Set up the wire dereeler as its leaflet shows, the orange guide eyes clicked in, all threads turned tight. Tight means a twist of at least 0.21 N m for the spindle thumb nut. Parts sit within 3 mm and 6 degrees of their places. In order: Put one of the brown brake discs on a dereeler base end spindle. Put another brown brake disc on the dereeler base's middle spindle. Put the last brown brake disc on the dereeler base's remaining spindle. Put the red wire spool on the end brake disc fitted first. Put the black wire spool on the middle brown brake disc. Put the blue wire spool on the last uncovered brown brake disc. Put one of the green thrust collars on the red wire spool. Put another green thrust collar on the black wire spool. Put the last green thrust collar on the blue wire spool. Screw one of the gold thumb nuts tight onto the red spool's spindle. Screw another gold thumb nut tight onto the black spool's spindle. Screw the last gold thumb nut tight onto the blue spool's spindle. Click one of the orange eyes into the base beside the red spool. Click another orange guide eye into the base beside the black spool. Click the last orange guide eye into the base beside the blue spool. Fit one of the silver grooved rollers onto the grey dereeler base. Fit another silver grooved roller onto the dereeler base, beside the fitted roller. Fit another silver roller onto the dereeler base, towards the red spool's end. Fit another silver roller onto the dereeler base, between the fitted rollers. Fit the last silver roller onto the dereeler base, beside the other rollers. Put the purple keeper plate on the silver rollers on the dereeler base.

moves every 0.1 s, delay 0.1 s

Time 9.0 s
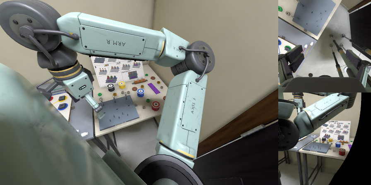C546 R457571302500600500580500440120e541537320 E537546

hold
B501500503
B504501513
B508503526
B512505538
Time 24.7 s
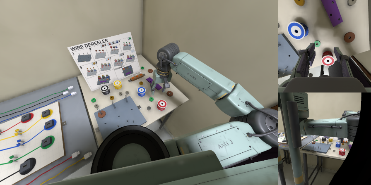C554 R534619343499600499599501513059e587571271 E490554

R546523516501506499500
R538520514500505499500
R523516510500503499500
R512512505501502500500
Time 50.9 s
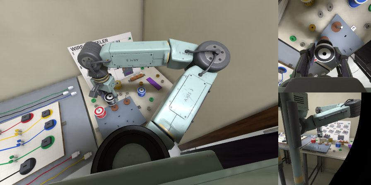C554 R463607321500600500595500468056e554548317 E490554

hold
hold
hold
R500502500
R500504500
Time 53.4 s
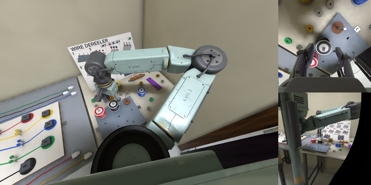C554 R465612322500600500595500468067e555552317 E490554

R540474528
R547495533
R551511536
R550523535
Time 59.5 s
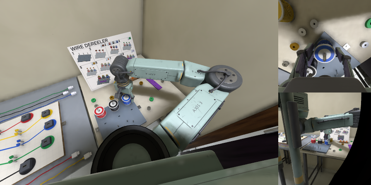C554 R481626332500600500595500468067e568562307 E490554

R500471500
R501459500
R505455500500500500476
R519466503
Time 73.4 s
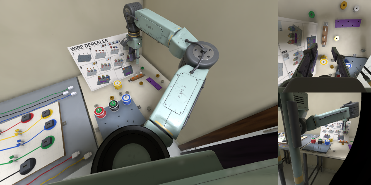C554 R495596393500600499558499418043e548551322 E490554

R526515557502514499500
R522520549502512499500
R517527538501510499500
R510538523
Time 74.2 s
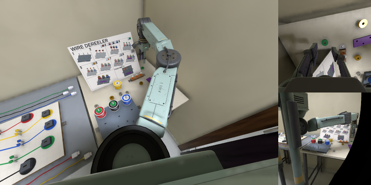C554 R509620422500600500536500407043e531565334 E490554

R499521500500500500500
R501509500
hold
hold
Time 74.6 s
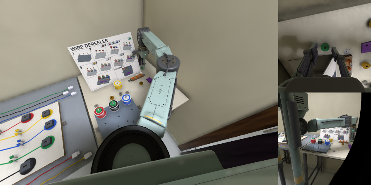C554 R508631422500600500536500407043e532570335 E490554

hold
hold
R500507499
R500514498
R500514498
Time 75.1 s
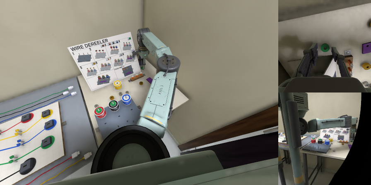C554 R509632422500600500536500407043e532570334 E490554

R500508499500500500479
R499503500
hold
hold
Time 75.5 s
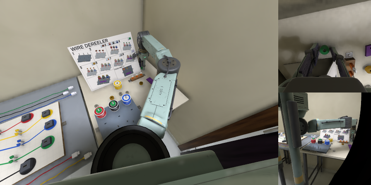C554 R508635421500600500536500407035e533572334 E490554

R500500500
hold
R500498500
R500488500500500500494
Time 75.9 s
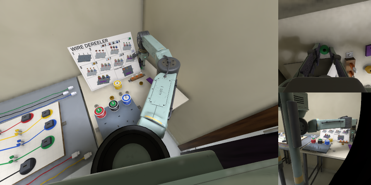C554 R508635421500600500536500407028e533572334 E490554

R500475500
R500459500
R500449500
R500449500
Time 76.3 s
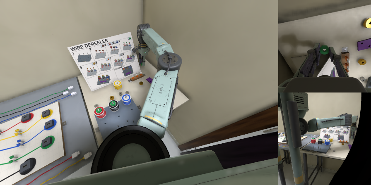C554 R508622421500600500536500407027e532567334 E490554

R499458498
R496472487
R492484473
R488490458
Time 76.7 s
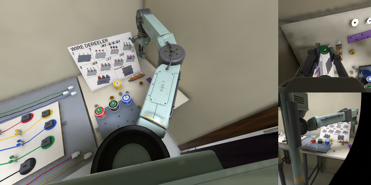C554 R507606417501600500536500407027e532558333 E490554

R485492448
R483494443
R482496441
R482497442
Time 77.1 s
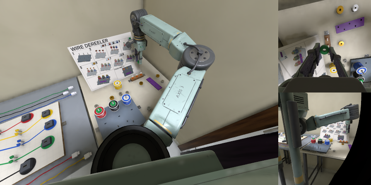C554 R501603395501600502536501407027e549553322 E490554

R482497441
R482498441
R482500442
R481502441
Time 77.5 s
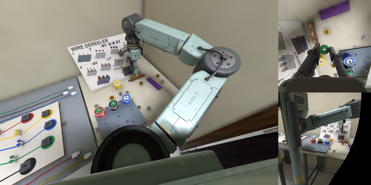C554 R493602371501600501536501407027e560550312 E490554

R481503441
R482506443
R483509444
R485514452
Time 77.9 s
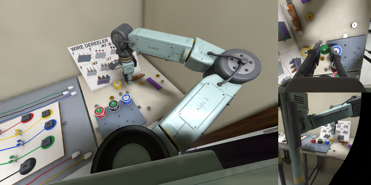C554 R486604346501600501536501407027e565547305 E490554

R488518462
R493517478
R497514491
R499508498
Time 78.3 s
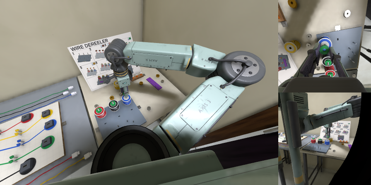C554 R481610332501600500536500407027e567548303 E490554

hold
hold
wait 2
R500502500
R500504500
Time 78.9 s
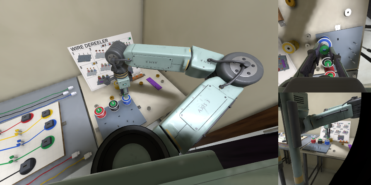C554 R481612332500600500536500407027e567549303 E490554

R499505500
R499507500
R500512500
R500515500
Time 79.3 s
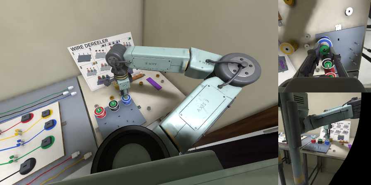C554 R481615332500600500536500407027e567550304 E490554

R500512500
R500507500500500500510
hold
hold
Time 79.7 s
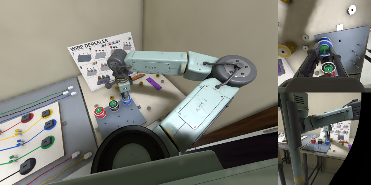C554 R481619332500600500536500407030e567552305 E490554

R500500500
hold
hold
R500488500
R499476500500498500500
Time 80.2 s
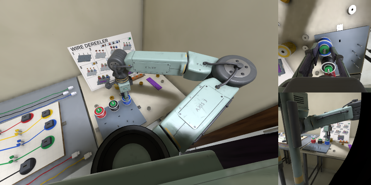C554 R481619332500600500536500407038e567552305 E490554

R493467502500489500500
R486466505500479500505
R478478508500467500500
R472493510500458500500
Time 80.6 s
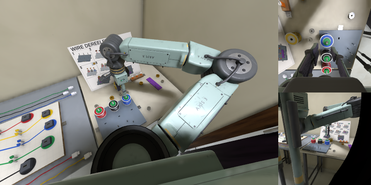C554 R477605333500600500556500417040e564548306 E490554

R469508511500453500500
R468519510500451500500e472519531
R467530510500450500500
R469537510500453500500
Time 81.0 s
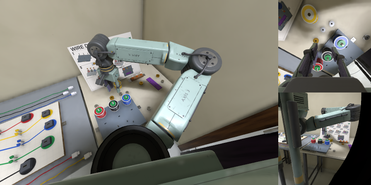C554 R464609338500600500596500473043e553554319 E490554

R477541508501465500500
R486538505501479501500
R494527502501490501500
R499517500
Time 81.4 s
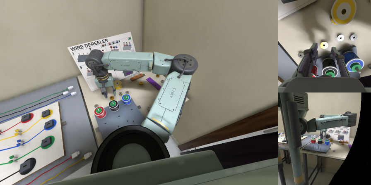C554 R455626340500600500598500518043e544565328 E490554

R500508499
R500502500500500500500
hold
R500500500
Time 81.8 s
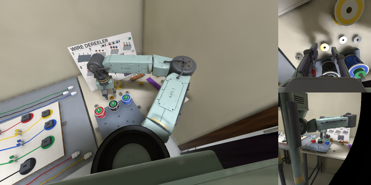C554 R455629340500600500598500519043e544568328 E490554

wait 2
R500509500
R500518500
R500516500
R500508500500500500479
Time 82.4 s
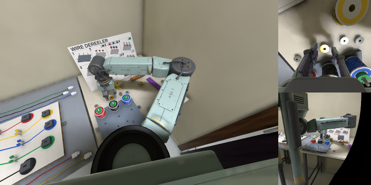C554 R455633340500600500598500519043e544569329 E490554

R500503500
hold
hold
hold
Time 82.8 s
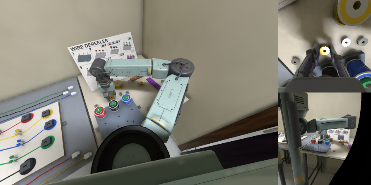C554 R455635341500600500598500519028e544570329 E490554

hold
R500498500
R500488499500499500500
R500475497500497500500
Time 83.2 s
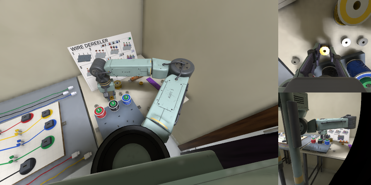C554 R455635341500600500598500519027e544570329 E490554

R497461489500487500500
R493452480500475500500
R490455469500463500500
R488464462499454500500
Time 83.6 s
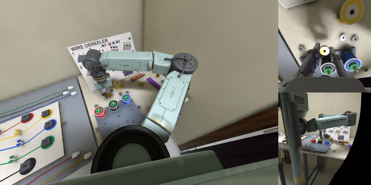C554 R453620336500600501593500538027e543563328 E490554

R487477459499450499500
R486486459499449499500
R488496463499454500500
R490504469499462500500
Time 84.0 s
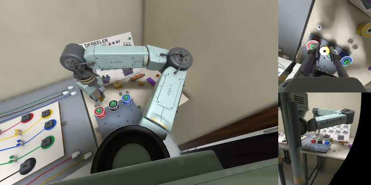C554 R448608319500600501545499589027e536561331 E490554

R494509481500478500500
R497511491500490500500
R499507498
R500502500499499500500
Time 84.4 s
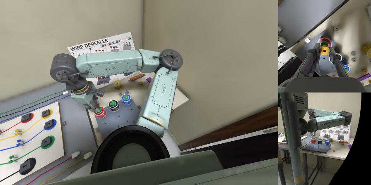C554 R445611310500600501509499600027e531564334 E490554

R500500500
hold
hold
R500501500
R500503500
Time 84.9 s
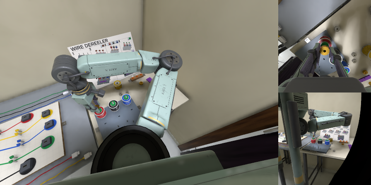C554 R445612310500600500508500600027e531565334 E490554

R500504500
R500504500
R500504500
R500504500
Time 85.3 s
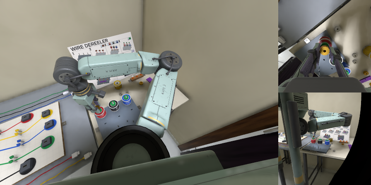C554 R445613310500600500508500600027e531566335 E490554

R500504500
R500504500
R500503500
hold
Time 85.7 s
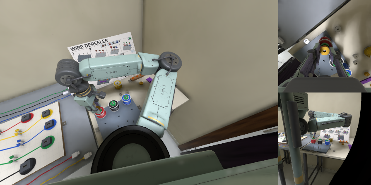C554 R445615310500600500508500600027e531567335 E490554

hold
R500501500500516500500
R500501500500533500500
R500501500500546500500
R500501500500554500500
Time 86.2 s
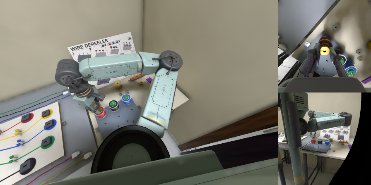C554 R445615310500600500531500595027e531565334 E490554

R500501500501557500500
R500501500501559500500
R500501500500559500500
R500501500500558500500
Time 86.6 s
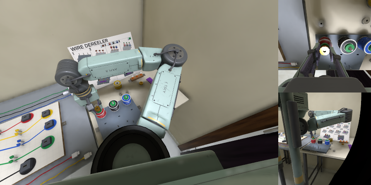C554 R445615310500600500591500542027e532557332 E490554

R500501500500558500500
R500501500500557500500
R500501500500559500500e500492497
R500501500500558500500e500498499
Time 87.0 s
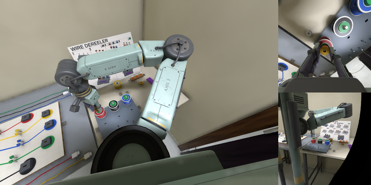C554 R445615310500600500591500458027e533548329 E490554

R500501500500557500500e500497499
R500501500500558500500e500500500
R500501500500559500500e500503501
R500501500500559500500e500502501
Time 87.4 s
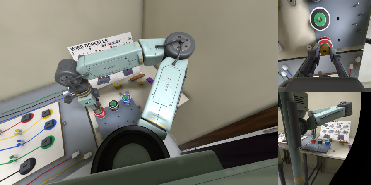C554 R445615310500600500527500404027e533547329 E490554

R500501500500558500500e500495498
R500501500500559500500e500500500
R500501500500559500500e500500500
R500501500500559500500e499503501
